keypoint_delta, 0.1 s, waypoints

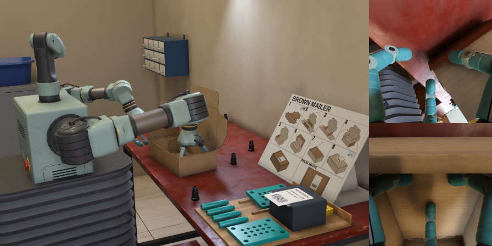R 7 596 1562, 0 100 0, -100 0 5, 56, tips 0 -36 137, 31 19 137, -31 19 137. L -172 549 1731, 42 89 -18, 81 -28 51, 61, tips 0 37 137, 34 -20 141, -34 -19 141. Base. Camera 604, -1 26 96, 100 3 0

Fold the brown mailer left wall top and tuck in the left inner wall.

R498516500510500499492500497t500501501i505504505m492499503 L500501498499499496505500505t500494500i500500500m500501499 B500499500
